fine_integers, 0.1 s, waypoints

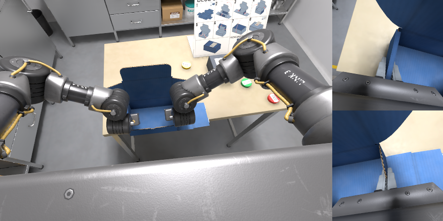R 455 -81 880, 51 3 -86, 6 -100 0, 3. L 438 135 880, 49 2 -87, 5 -100 1, 11. Base. Head -6 63. Camera 110 -5 1579, 45 -4 -89, -10 -100 0
45459,-8140,88040,-30096,-929,-8298,277,43844,13496,87997,-30338,-846,-7884,1107,0,0,0,-979,11010

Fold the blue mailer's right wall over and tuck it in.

45518,-8159,87553,-30100,-1078,-8306,0,44023,13436,87209,-30160,-1013,-8043,652,-7,2,-6,-971,11006
